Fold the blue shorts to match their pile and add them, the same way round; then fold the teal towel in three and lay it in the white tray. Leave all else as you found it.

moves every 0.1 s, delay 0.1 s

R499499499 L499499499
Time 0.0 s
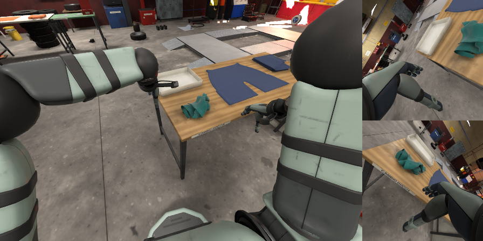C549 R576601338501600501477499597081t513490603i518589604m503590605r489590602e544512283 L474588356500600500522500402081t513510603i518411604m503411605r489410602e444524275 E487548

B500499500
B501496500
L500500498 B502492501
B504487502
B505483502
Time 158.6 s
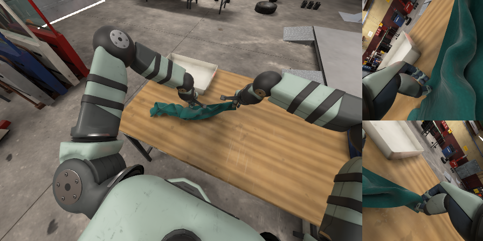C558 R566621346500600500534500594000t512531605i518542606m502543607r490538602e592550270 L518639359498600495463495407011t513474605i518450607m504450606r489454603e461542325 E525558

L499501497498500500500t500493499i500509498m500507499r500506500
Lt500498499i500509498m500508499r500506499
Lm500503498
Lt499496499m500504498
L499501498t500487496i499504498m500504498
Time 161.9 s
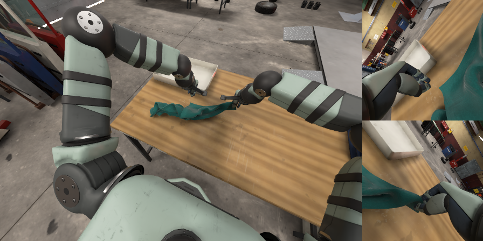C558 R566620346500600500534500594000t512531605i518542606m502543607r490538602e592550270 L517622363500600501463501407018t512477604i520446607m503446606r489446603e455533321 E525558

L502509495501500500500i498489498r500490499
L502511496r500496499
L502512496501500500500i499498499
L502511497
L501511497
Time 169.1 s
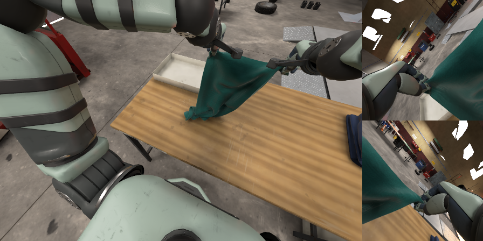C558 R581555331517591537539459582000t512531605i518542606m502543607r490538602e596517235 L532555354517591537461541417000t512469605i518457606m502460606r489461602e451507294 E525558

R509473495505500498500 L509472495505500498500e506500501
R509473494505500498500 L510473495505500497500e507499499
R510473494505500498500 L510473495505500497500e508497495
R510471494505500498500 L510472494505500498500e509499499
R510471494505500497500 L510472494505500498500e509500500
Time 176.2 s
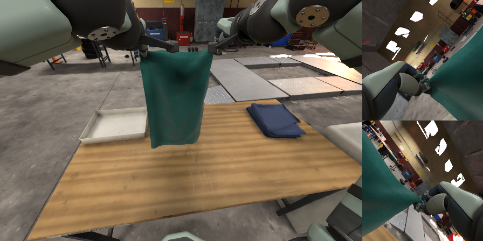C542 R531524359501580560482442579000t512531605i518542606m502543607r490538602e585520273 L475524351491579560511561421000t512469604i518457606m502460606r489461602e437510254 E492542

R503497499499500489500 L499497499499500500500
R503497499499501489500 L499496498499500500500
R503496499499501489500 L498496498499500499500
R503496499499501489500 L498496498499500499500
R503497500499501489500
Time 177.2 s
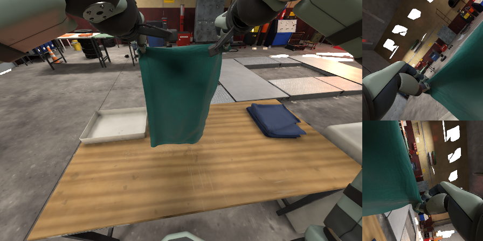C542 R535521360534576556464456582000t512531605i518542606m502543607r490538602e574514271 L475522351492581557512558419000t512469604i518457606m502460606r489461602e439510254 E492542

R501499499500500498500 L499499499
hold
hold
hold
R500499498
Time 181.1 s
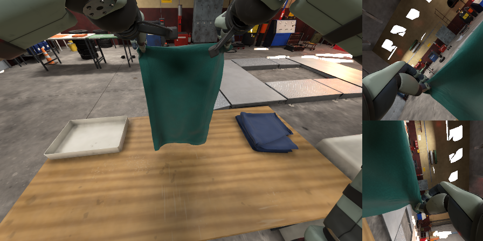C542 R536521360536575556463456582000t512531605i518542606m502543607r490538602e574514271 L475522351492582557512557419000t512469604i518457606m502460606r489461602e439510254 E492542

R496499504501500500500 L496499503501500500500
R494499506 L493499506
R493500508501499500500 L491500509501500500500
R491500512502498500500 L490500512502500500500
R491500514 L490500514502500500500
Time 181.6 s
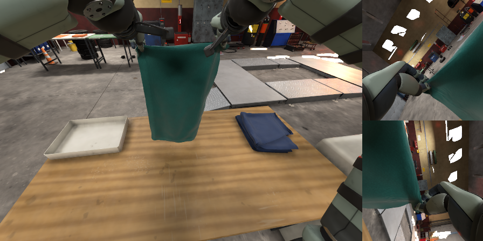C542 R533521364535574557462455581000t512531605i518542606m502543607r490538602e570514274 L472522355492581558511558419000t512469604i518457606m502460606r489461602e438511256 E492542

R490500515502499501500 L489500515502500501500
R489500516503499501500 L488499516503500501500
R489500516503499500500 L487500516503500500500
R489500516502499500500 L487500516502500500500
R489500516502498500500 L487500516502500500500
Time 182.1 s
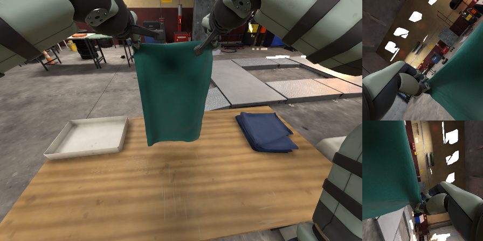C542 R527522373534572561461452579000t512531605i518542606m502543607r490538602e564516279 L466522364491579561511561422000t512469604i518457606m502460606r489461602e436514261 E492542

R489500516502498500500 L488500516502500500500
R490500516503499501500 L489499516503500500500
R490500516503499501500 L488499516
R489500516502499500500 L488499515502500501500
R489500516502499500500 L488500516503500501500
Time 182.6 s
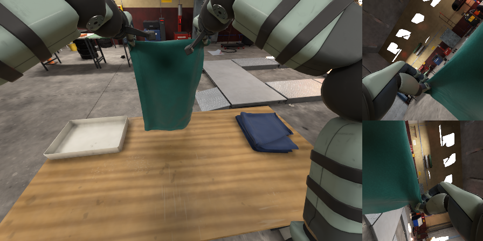C542 R521522383532570564460449576000t512531605i518542606m502543607r490538602e556518284 L460522374491577563511564424000t512469604i518457606m502460606r489461602e436517265 E492542

R489500516502498500500 L488500516
R490500516502498501500 L488500516502500500500
R491499516503499501500 L489500516503500500500
R490500516503499500500 L489500516503500500500
R489500516502499500500 L488499516503500500500
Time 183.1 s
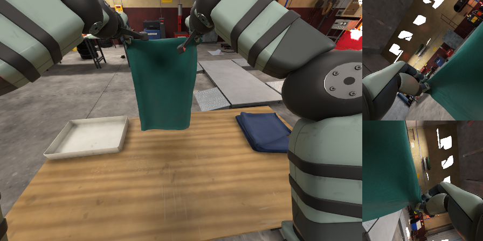C542 R515522392530567568458446573000t512531605i518542606m502543607r490538602e547523289 L454523384491574567510567427000t512469604i518457606m502460606r489461602e436521271 E492542

R490500515502499500500 L488499515
R491500515503498501500 L489500514502500501500
R493500514 L491499513
R495500511 L493499510502500500500
R496500507501500500500 L494500507
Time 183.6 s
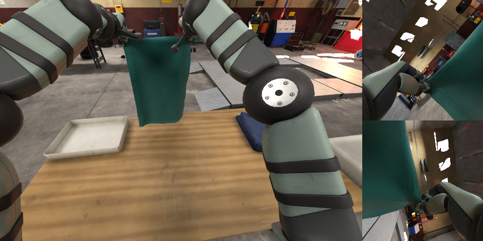C542 R509522401528565570457443570000t512532605i518542606m502543607r490538602e534531293 L448523392490572569510570429000t512469604i518457606m502460606r489461602e438526276 E492542

R497500504502499500500 L494499504
R499499501 L497499502501499500500
R502499498
L501499498
hold
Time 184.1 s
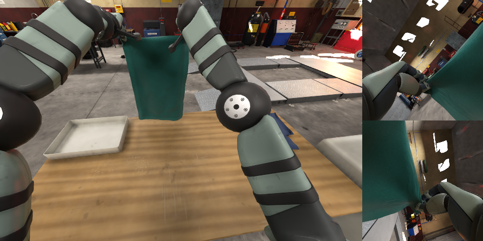C542 R507522404527564572456442569000t512532605i518542606m502543607r490538602e529535295 L447523395490571570511571430000t512469604i518457606m502460606r489461602e440527278 E492542

hold
E502502
E514514
E529529
E535535
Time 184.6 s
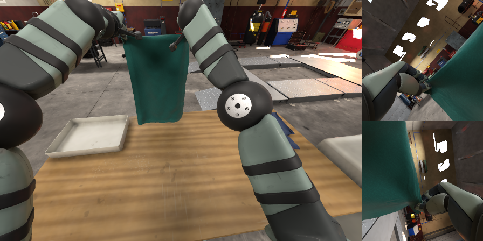C544 R513522404530564571458442570000t512532605i518542606m502543607r490538602e531534294 L452522397492571570509571430000t512469604i518457606m502460606r489461602e441527280 E494544

hold
hold
hold
hold
hold
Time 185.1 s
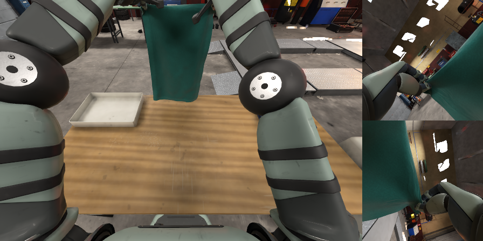C550 R531519403537564567466442574000t512532605i518542606m502543607r490538602e538532292 L470520403500571571501571429000t512469604i518457606m502460606r489461602e447524288 E500550

hold
hold
hold
hold
hold
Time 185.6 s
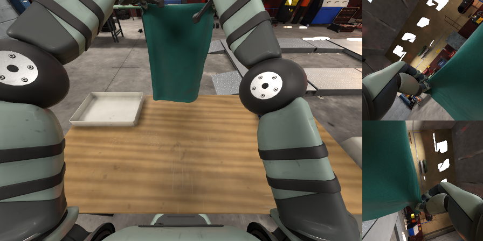C550 R531519403537564567466442574000t512532605i518542606m502543607r490538602e538532292 L470520403500571571501571429000t512469604i518457606m502460606r489461602e447524288 E500550

hold
hold
hold
hold
hold
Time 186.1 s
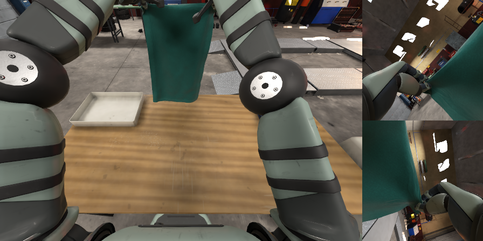C550 R531519403537564567466442574000t512532605i518542606m502543607r490538602e538532292 L470520403500571571501571429000t512469604i518457606m502460606r489461602e447524288 E500550

hold
hold
hold
hold
hold
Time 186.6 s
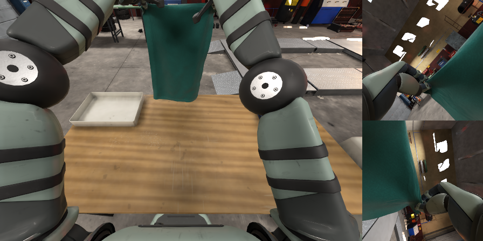C550 R531519403537564567466442574000t512532605i518542606m502543607r490538602e538532292 L470520403500571571501571429000t512469604i518457606m502460606r489461602e447524288 E500550

hold
hold
hold
hold
hold
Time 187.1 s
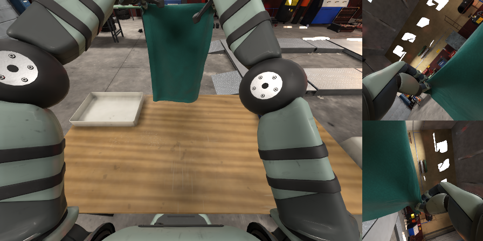C550 R531519403537564567466442574000t512532605i518542606m502543607r490538602e538532292 L470520403500571571501571429000t512469604i518457606m502460606r489461602e447524288 E500550

hold
hold
hold
hold
hold
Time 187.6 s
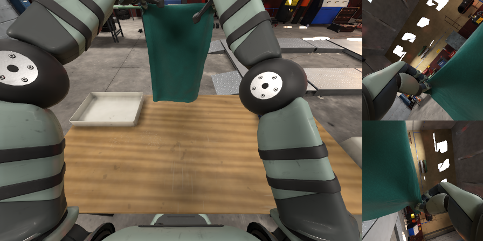C550 R531519403537564567466442574000t512532605i518542606m502543607r490538602e538532292 L470520403500571571501571429000t512469604i518457606m502460606r489461602e447524288 E500550

hold
hold
hold
hold
hold
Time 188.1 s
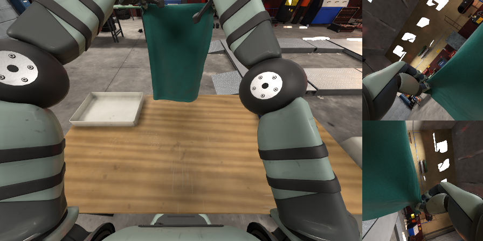C550 R531519403537564567466442574000t512532605i518542606m502543607r490538602e538532292 L470520403500571571501571429000t512469604i518457606m502460606r489461602e447524288 E500550

hold
hold
hold
hold
hold
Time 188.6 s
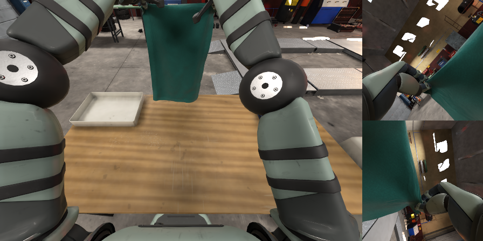C550 R531519403537564567466442574000t512532605i518542606m502543607r490538602e538532292 L470520403500571571501571429000t512469604i518457606m502460606r489461602e447524288 E500550

hold
hold
hold
hold
R503504496 L500501495
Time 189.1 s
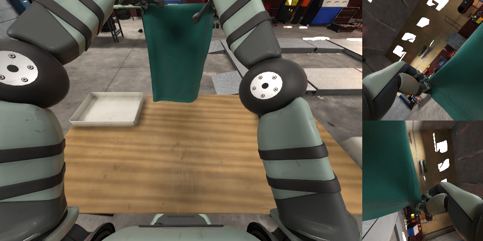C550 R531519403537564567466442574000t512532605i518542606m502543607r490538602e538532292 L470520403500571571501571429000t512469604i518457606m502460606r489461602e447524288 E500550

R502506493 L499504493
R501506488500501501500 L499507490499500500500
R500510486499501501500 L498511487498500500500
R499514483 L497514483498500500500
R498517479498501501500 L497517481497500500500e479498494
